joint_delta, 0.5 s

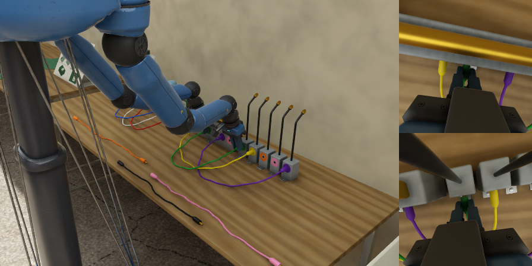R joints -16 31 57 -6 -70 17, 664 -66 61, 34 0 -94, 0 -100 0, 14. L joints -7 28 63 -2 -72 7, 664 156 61, 33 0 -95, 0 -100 0, 14. Torso joints 742. Base. Camera -422 -1090 822, 59 69 -43, 76 -65 0

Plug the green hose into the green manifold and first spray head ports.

R508556396495571499486 L501531460498519500486 B500500500
